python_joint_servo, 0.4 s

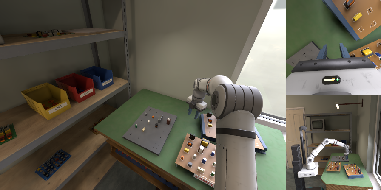R joints -4 40 76 0 64 -135, 697 43 109, 1 -1 -100, -66 -76 0, 41. Torso joints 407. Base. Camera 9 177 659, 81 25 -54, 30 -96 0
arm.servo_j([-0.070, 0.698, 1.321, -0.008, 1.113, -2.353])
arm.gripper.move(0.041)
torso.move(0.407)
base.move(0.000, 0.000, 0.000)

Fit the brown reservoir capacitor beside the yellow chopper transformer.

arm.servo_j([-0.250, 0.700, 1.355, -0.001, 1.080, -2.577])
